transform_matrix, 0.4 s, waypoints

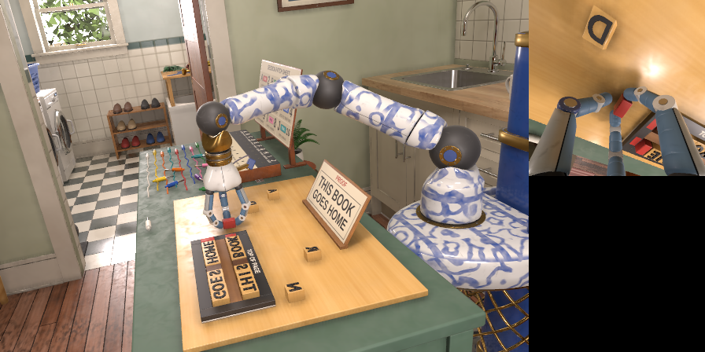R 585 -77 31, 0 -4 -100, -1 100 -4, 25, tips 0 -16 144, 21 8 146, -21 9 146. Base. Camera 645 862 480, -16 -92 -35, -97 21 -11
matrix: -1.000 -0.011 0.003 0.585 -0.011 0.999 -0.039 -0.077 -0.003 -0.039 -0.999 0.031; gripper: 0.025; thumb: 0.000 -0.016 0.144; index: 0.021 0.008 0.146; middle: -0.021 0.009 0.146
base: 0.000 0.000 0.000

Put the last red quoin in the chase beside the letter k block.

matrix: -1.000 -0.011 0.003 0.587 -0.011 0.999 -0.039 -0.077 -0.003 -0.039 -0.999 0.031; gripper: 0.046; thumb: 0.000 -0.031 0.147; index: 0.028 0.016 0.147; middle: -0.027 0.016 0.147
